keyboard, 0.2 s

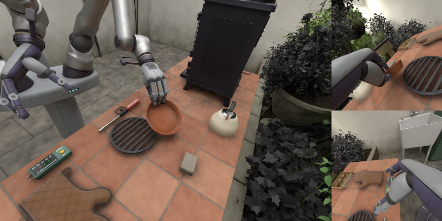R -302 277 323, 63 70 -33, -63 22 -74, 106, tips 16 -12 136, 28 115 137, 5 116 138, -18 116 134. L -9 363 460, 20 90 -38, -42 43 80, 2, tips 19 -46 136, 24 -67 138, 5 -63 138, -13 -67 134. Camera 478, 6 66 75, 100 -10 0

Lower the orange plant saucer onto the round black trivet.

L> a39 r2 s22 e5 x2
